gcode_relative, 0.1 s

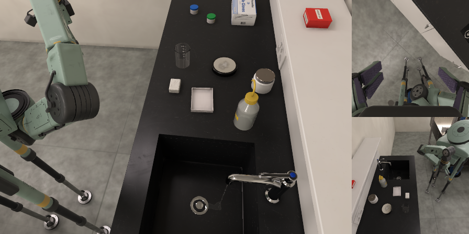R 490 66 289, 2 -1 -100, -2 -100 1, 118. Camera 389 -674 796, 31 47 -82, 80 -60 -5

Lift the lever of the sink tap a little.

G91 G1 X14.7 Y-16.1 Z-1.7 A-0.8 B-1.6 C-1.3 S113.7
